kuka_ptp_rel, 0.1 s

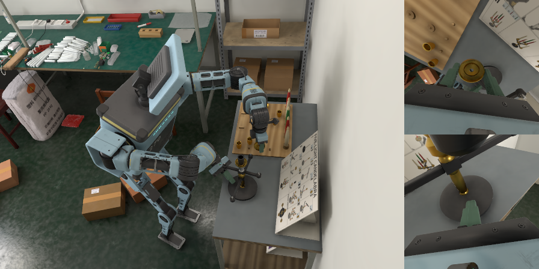R joints 106 -15 -128 92 -141 97 -39, 463 49 32, 81 -24 -53, -29 -96 -1, 0. L joints 110 39 -86 91 -91 92 -89, 541 213 175, 0 0 -100, 63 -78 0, 55. Torso joints 444. Base. Camera 950 -772 1445, -41 54 -73, 86 49 -12

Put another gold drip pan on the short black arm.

L: PTP_REL {A1 0.50, A2 -3.82, A3 0.27, A4 -3.45, A5 0.24, A6 0.65, A7 -1.14}
L: GRIP(41.9)
